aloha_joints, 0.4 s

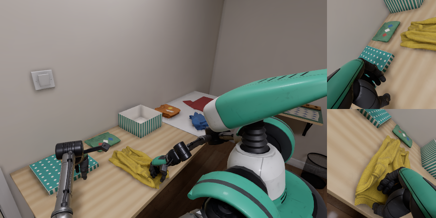R joints 72 28 -76 127 27 -102 81, 431 7 16, 0 0 -100, 100 3 0, 27, tips 15 26 124, 21 68 125, 4 68 125, -12 69 122, -28 70 109. L joints 95 64 -73 97 86 -61 2, 609 258 118, 1 -1 -100, -86 51 -1, 26, tips 15 -26 124, 21 -67 125, 4 -68 125, -13 -67 122, -28 -70 109. Torso joints 153. Base. Camera 52 498 648, 55 -73 -41, -79 -61 5
[1.652, 1.117, -1.275, 1.689, 1.497, -1.065, 0.029, 0.28, 0.015, -0.026, 0.124, 0.021, -0.067, 0.125, 0.004, -0.068, 0.125, -0.013, -0.067, 0.122, -0.028, -0.070, 0.109, 1.251, 0.487, -1.327, 2.216, 0.473, -1.780, 1.417, 0.28, 0.015, 0.026, 0.124, 0.021, 0.068, 0.125, 0.004, 0.068, 0.125, -0.012, 0.069, 0.122, -0.028, 0.070, 0.109, 0.153, 0.000, 0.000, 0.000]

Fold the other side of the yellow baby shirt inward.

[1.652, 1.115, -1.275, 1.686, 1.498, -1.066, 0.028, 0.28, 0.015, -0.026, 0.124, 0.021, -0.068, 0.125, 0.004, -0.068, 0.125, -0.013, -0.068, 0.122, -0.028, -0.070, 0.109, 1.244, 0.490, -1.334, 2.211, 0.464, -1.769, 1.417, 0.29, 0.015, 0.026, 0.124, 0.021, 0.068, 0.126, 0.004, 0.068, 0.125, -0.012, 0.069, 0.122, -0.028, 0.070, 0.109, 0.153, 0.000, 0.000, 0.000]
